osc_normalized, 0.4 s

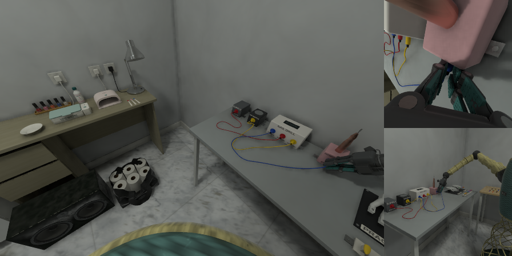R 704 -479 49, 33 52 -79, -43 -66 -62, 12. Base. Camera 129 26 604, 72 24 -65, 32 -95 0

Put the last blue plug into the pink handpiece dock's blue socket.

[0.008, -0.009, 0.003, 0.000, 0.000, 0.000, 0.99, 0.000, 0.000, 0.000]
